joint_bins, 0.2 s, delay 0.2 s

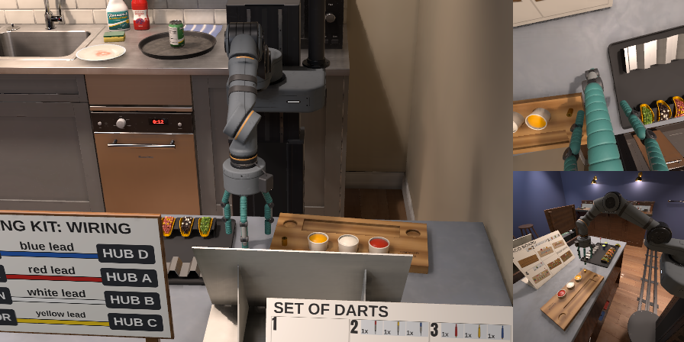R joints 4 -8 54 78 -14 53 -42, 677 17 958, 4 1 -100, 52 -86 1, 96. Torso joints 863. Base. Camera 2099 204 1917, -87 -10 -48, -10 100 -3

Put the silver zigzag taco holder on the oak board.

138 133 138 106 125 141 106 192 128 128 128 128
